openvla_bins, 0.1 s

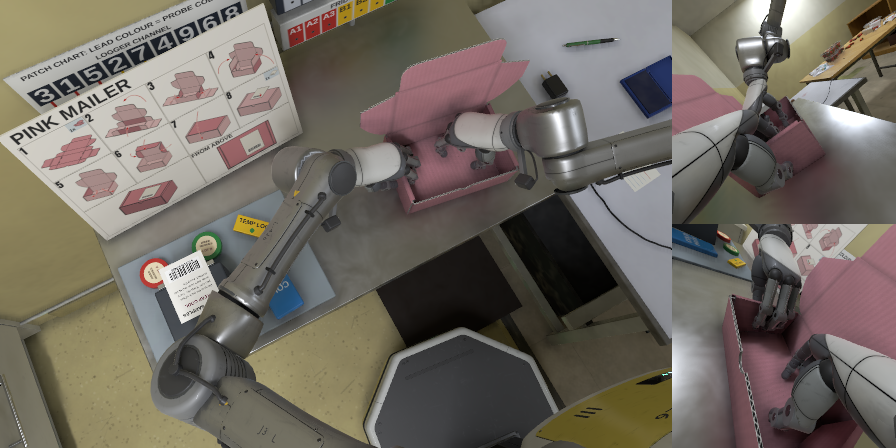R 233 -125 1033, 0 27 96, -90 -42 12, 30, tips 13 17 134, 17 79 135, 7 47 79, -11 43 71. L 111 -77 1007, 31 15 94, -89 39 23, 4, tips 18 -47 130, 24 -66 134, 6 -68 133, -12 -68 131. Base. Camera 975, 0 -28 -96

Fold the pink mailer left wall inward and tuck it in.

128 128 128 128 128 128 73 128 128 128 128 128 128 128 128 128 128 128 128 129 128 128 124 116 132 0 128 127 128 128 128 128 128 128 128 128 128 128 128 128 128
